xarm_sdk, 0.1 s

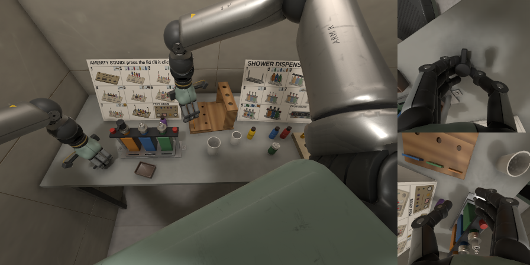R 550 -178 167, -1 0 -100, -100 -8 1, 45, tips 0 -32 145, 23 30 146, 0 30 146, -23 30 147. L 572 225 26, -5 -4 -100, 82 57 -6, 19, tips 0 18 144, 23 -15 146, 0 -19 147, -23 -12 145. Base. Head -26 55. Camera 121 -31 666, 51 -25 -82, -43 -90 0
right.set_servo_cartesian([549.5, -178.1, 167.3, 179.6, 0.0, -85.5])
right.set_gripper_position(301)
right.move_thumb(0.0, -32.2, 144.5)
right.move_index(23.0, 30.1, 146.4)
right.move_middle(0.0, 30.2, 146.4)
right.move_ring(-23.0, 30.3, 146.7)
left.set_servo_cartesian([571.8, 225.3, 26.3, -176.5, 0.1, 125.1])
left.set_gripper_position(127)
left.move_thumb(0.0, 17.7, 144.2)
left.move_index(23.0, -15.2, 146.4)
left.move_middle(0.0, -18.8, 146.9)
left.move_ring(-23.0, -11.8, 144.9)
base.move(0.0, 0.0, 0.0)
head.move(-25.6, 55.0)

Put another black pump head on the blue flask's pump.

right.set_servo_cartesian([549.5, -178.2, 167.3, 179.6, 0.0, -85.5])
right.set_gripper_position(296)
right.move_thumb(0.0, -31.8, 144.5)
right.move_index(23.0, 30.0, 146.4)
right.move_middle(0.0, 30.3, 146.4)
right.move_ring(-23.0, 30.7, 146.2)
left.set_servo_cartesian([571.7, 222.8, 49.2, -176.4, 0.1, 125.6])
left.set_gripper_position(27)
left.move_thumb(0.0, 9.5, 141.8)
left.move_index(23.0, -9.9, 144.3)
left.move_middle(0.0, -10.2, 144.7)
left.move_ring(-23.0, -11.5, 144.1)
